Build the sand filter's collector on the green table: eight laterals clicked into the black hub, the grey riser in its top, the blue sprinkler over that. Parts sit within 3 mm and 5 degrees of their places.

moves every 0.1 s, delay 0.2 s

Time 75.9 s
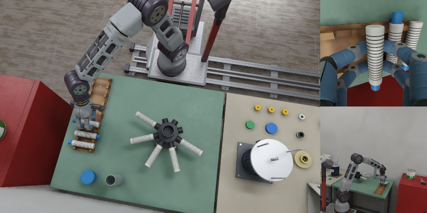C573 R419746308489592463490462408017t519486645i518519646m482519646r482486644e490655389

R560462493506466538500
R562468497510463537500
R562476502515461536500
R562481507519460534500
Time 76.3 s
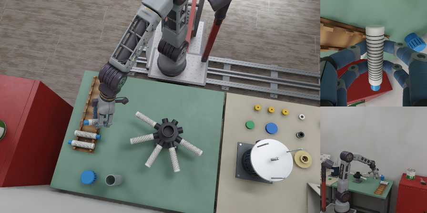C573 R440729305462582457545475414017t519486645i518519646m482519646r482486644e512650405

R563487512523461532500
R565492518526462530500
R564498522527467528500
R560505526528474525500
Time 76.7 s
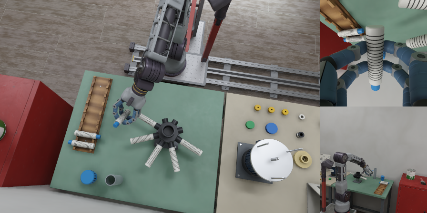C573 R465722308450573454583525451017t519486645i518519646m482519646r482486644e521650423

R554513528528482522500
R549520531527489521500
R543527530525496520500
R537533526522503518500
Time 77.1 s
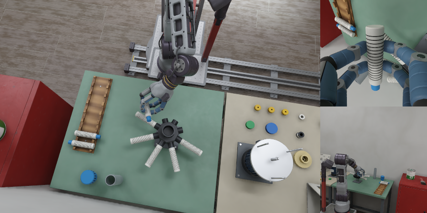C573 R488724319440570462577564496017t519486645i518519646m482519646r482486644e516651433

R527533517516506514500
R514529506
R504519500503503502500
R500509498
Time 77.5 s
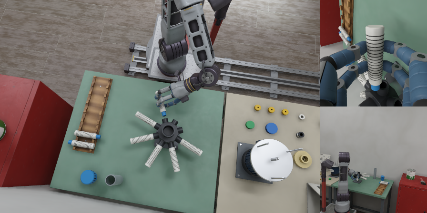C573 R501736329424562480560579514017t519486645i518519646m482519646r482486644e514650418

hold
hold
hold
R500500499
